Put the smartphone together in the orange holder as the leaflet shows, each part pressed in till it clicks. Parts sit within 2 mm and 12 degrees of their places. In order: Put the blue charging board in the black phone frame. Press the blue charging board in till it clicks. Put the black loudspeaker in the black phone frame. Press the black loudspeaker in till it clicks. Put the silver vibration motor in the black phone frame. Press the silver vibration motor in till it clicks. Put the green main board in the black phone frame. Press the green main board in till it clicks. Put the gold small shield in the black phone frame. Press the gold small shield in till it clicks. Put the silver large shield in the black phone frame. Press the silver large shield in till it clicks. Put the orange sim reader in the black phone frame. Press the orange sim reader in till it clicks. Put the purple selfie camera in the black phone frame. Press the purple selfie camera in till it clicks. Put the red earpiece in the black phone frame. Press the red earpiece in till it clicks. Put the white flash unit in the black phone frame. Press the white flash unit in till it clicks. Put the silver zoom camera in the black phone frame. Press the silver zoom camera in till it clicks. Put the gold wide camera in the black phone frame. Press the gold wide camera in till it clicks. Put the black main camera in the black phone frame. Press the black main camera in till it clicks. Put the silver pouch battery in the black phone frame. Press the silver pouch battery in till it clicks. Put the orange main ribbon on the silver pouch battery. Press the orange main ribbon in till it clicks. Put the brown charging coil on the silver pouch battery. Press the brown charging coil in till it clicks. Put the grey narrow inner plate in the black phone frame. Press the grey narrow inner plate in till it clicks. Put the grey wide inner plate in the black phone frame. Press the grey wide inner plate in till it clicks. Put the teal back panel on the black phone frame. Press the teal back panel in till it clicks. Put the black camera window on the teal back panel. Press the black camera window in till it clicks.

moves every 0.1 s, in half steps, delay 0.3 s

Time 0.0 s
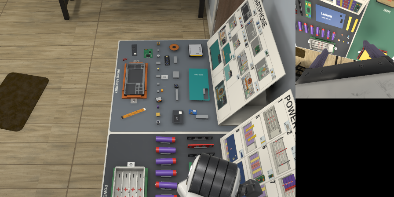C552 R522668297500600501548501412110e482629218

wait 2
B500502499
B500505499
B500507498
B501509497
B501511496
B501513496
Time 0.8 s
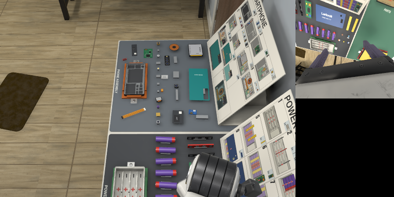C552 R521668298500600501548501412110e481629218

B501515495
B501517494
B501520493
B501522493
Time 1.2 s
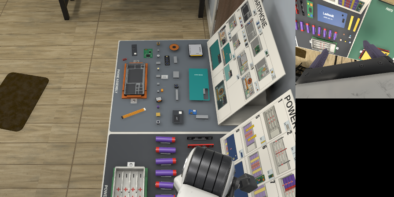C552 R520668301500600501547501412110e479629221

B502524493
B502525492
B502527491
B502529490
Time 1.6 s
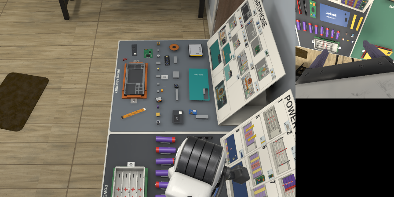C552 R517668305500600501545501411110e475629227

B502531490
B502532489
B502534489
B502535488
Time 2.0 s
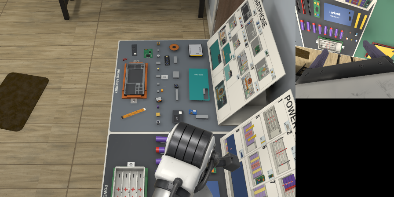C552 R514668313500600501542501409110e468629236

B502537488
B503538487
B503540487
B503541487
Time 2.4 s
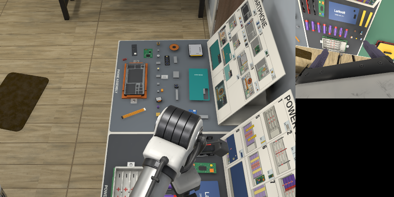C552 R510668321500600501539501408110e462629246

B503542487
B503543486
B503544485
B503545485
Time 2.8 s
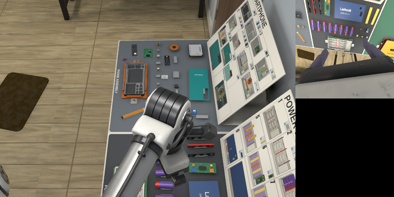C552 R506668330500600501536501407110e456629255

B503545485
B503546485
B503547485
B503547484
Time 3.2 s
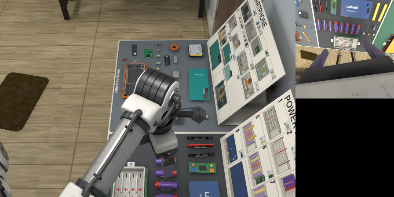C552 R502668341500600501532501405110e449629269

B503547484
B504548484
B504548485
B503548485
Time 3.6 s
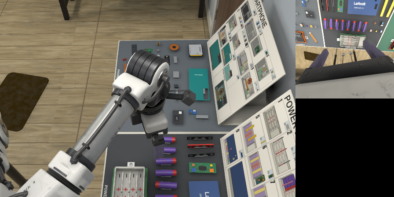C552 R498668353500600501528501404110e442629283

B503547484
B503547484
B504547484
B504547485
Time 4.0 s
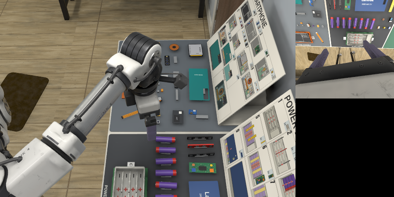C552 R494668366500600501523501403110e435629298

B503547485
B503546485
B503545485
B503544485
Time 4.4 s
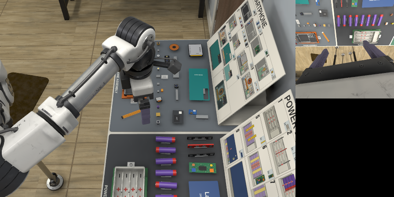C552 R492668378500600501519501402110e430629313

B503543486
B503542486
B503542487
B503541487
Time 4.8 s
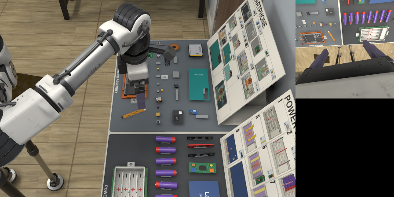C552 R489668391500600501514501401110e423629331

B503539487
B502537487
B502536488
B502534489
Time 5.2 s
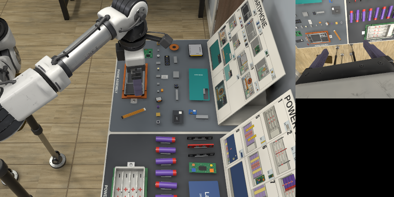C552 R488668401500600501510501401110e421629342

B502533489
B502531490
B502530490
B502528491
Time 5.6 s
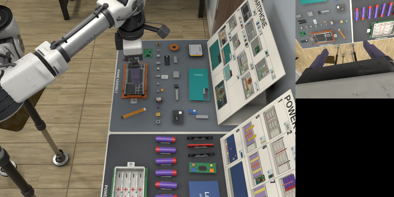C552 R487668410500600501507501400110e418629354

B502526491
B502524492
B501522493
B501520494
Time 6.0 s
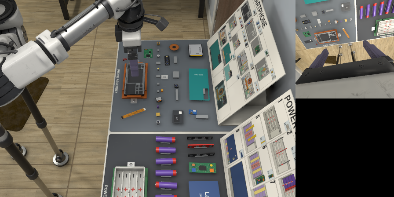C552 R486668418500600501504501400110e415629364

B501518494
B501516494
B501514495
B501512496
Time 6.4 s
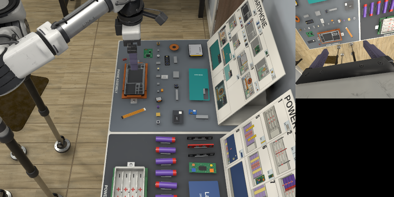C552 R486668424500600501502501400110e414629371

B501510497
B500508498
B500505499
B500503499
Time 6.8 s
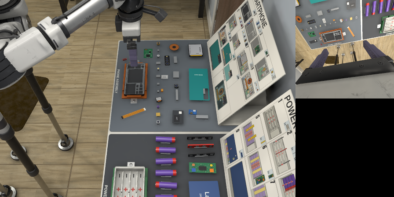C552 R486668427500600501501501400110e413629377

hold
hold
hold
R479500496500502500460
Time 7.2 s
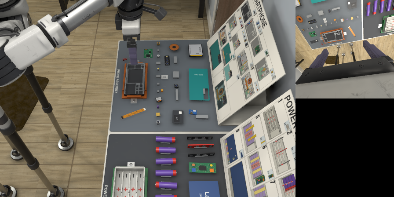C552 R486668428500600501500501400110e413629378

R460506491500502500460
R456538491500502500460
R465578492499502502460e468532479
R482610495499502502460e480540480
R494618498500500500460
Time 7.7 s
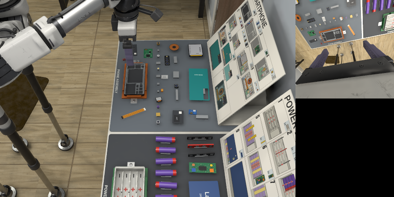C552 R482668428500600500499500400104e409630377

R497610501500500500467
R499592502
R499566502e502526494
R500540500
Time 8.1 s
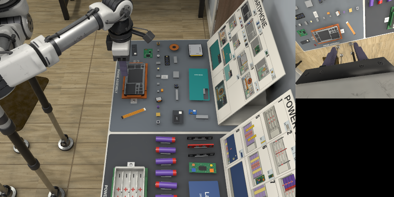C552 R477692426500600500498500400040e405641372

R501518498
hold
hold
hold
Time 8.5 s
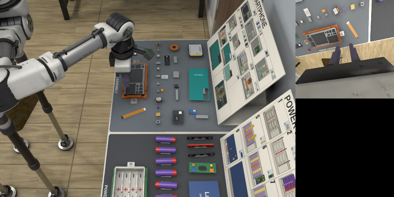C552 R477704426500600500498500400028e406645371

hold
R510492499
R525486495
R555488488500502500500
R583496482500504500500e557502515
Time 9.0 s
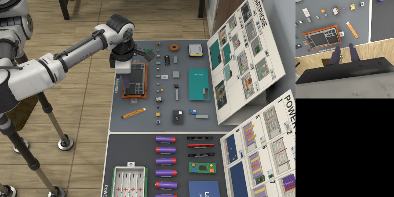C552 R478704426500600500498500400028e406645371

R602502478500506500500e573504523
R612502474e579506529
R614502474501504498500e578508534
R616508475499506497500e579510539
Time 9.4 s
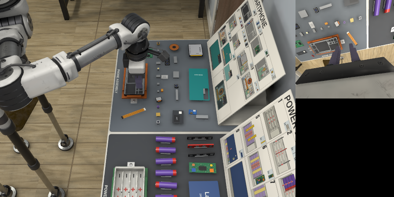C552 R494702423500600500495500400028e417645374

R611522476498506499500e577516543
R605540477498504499500
R588566481499504497500
R569586485
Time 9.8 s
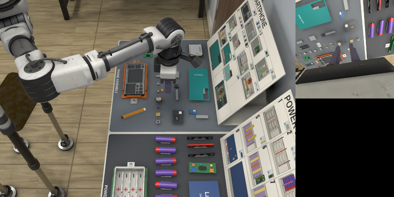C552 R515704419500600500492500400028e430647380

R544590490e532546521
R522582495e517538511
R508562498e505526503
R503540499500502500500e503522502
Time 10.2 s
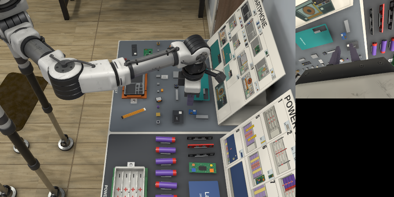C552 R532718415500600501490501401028e444656388

R501518498e502512501
Re498506499
hold
hold
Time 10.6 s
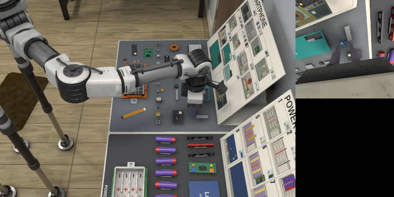C552 R534729415500600500489500401028e447662390

hold
R499510502500498500500
R501520503
R501522503
R500516500
R500512500
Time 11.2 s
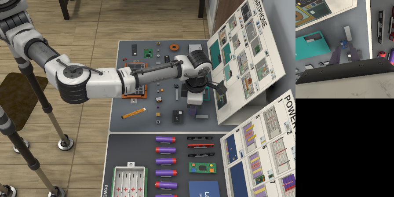C552 R533730415500600500490500401028e447663390

R500508500
hold
hold
R500506500500500500490
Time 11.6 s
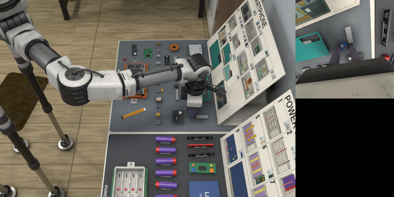C552 R533734415500600500490500401028e447665390

hold
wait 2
R500506500500500500497
hold
hold
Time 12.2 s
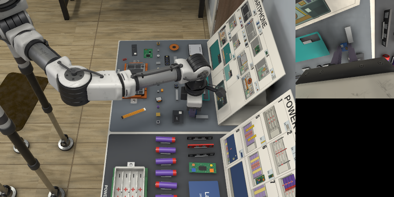C552 R534734415500600500490500400019e447665390

R500506500499500502508
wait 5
R500490500
R499476502500500500500
R495466504
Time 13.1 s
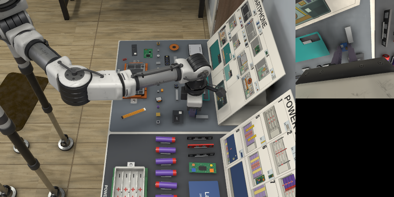C552 R534734415500600500490500400019e447665390

R489468510e490476493
R469480530503500499500e482478484
R448492552504498500500
R432496568507496500500
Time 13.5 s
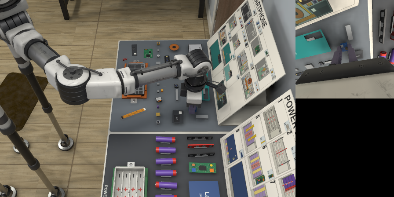C552 R532728416500600500490500400019e446662390

R422502576
R421500578506498502500e469498478
R421500578509496501500e473496483
R421500578509496501500e478498486
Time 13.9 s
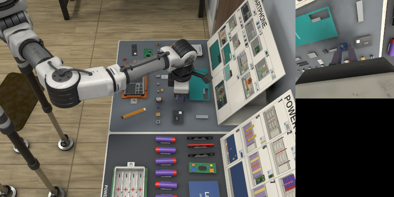C552 R519727429501600503492503400019e439661384

R420500579506496502500e485500490
R422496580507498500500
R420500579507498500500
R421500578509496501500
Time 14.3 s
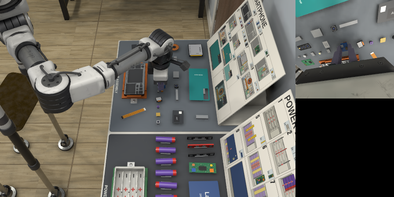C552 R505727443501600508494508400019e435660381

R424500577507496500500e503504502
R431500570507498500500e505502503
R441500557504498500500e510504507
R462506537503498502500e510508507
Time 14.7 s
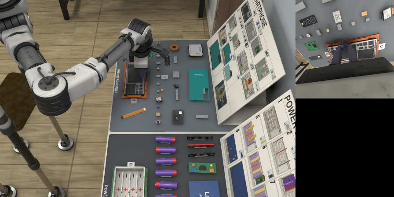C552 R488727460501599513496513401019e433662380

R480510520e504506500
R492510509e501504498
hold
hold
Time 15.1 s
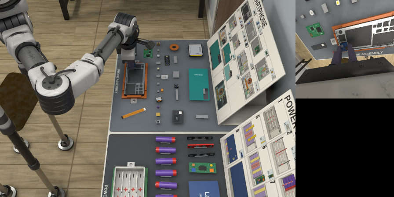C552 R477727470500599515497515401019e435662381

R500500500
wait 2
R500504500503498499500
R500508500
R498508499503498499500
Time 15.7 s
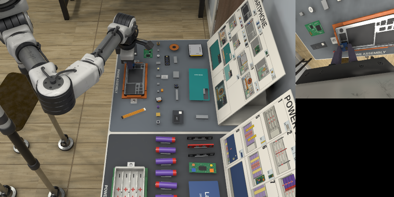C552 R477728471500599515498515401019e435662381

R500506500
R499504502
R499502502500500500510
R500502500500500500503
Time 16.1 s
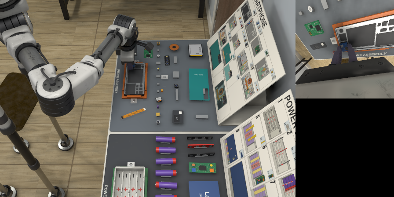C552 R477729471500599517499517401019e434664381

hold
R500500500
hold
hold
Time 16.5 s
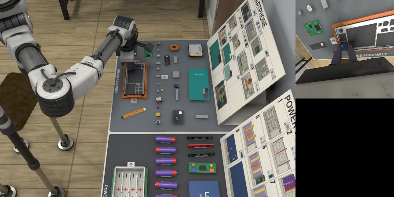C552 R476730471500599517499517401023e434664381

hold
hold
R500496500490500501500
R501492503481500500500
R505492515477500499500
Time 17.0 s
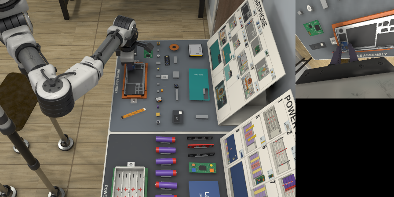C552 R476730471500599517499517401022e434664381

R505498525478500500500
R504506519486500500500
R502510508
R500508500
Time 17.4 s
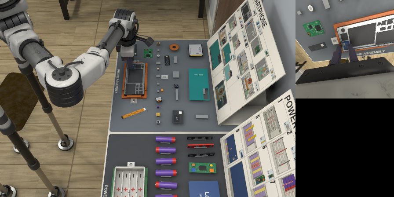C552 R477729474500600503499503400022e444659388

R500506500
R500504500
hold
R500504500500498500500
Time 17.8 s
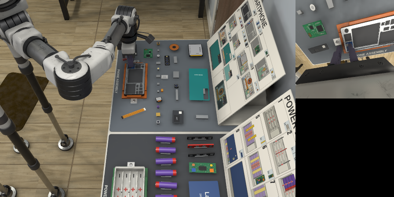C552 R477731475500600500499500400022e447659390

hold
R500504500500496500500
R500502500502496501500
R500502500502496501500
R500504500500496500500
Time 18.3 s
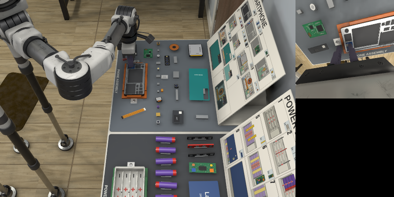C552 R477731475500600500500500400022e447659390

hold
hold
hold
hold
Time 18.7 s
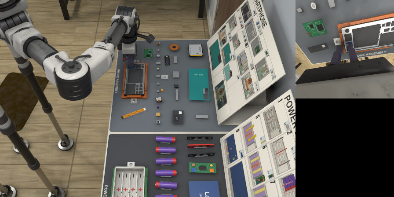C552 R477731475500600500503500400022e447659390

hold
R500506500
R500510500
R500514500
R500518500e500504500
Re500502500
hold
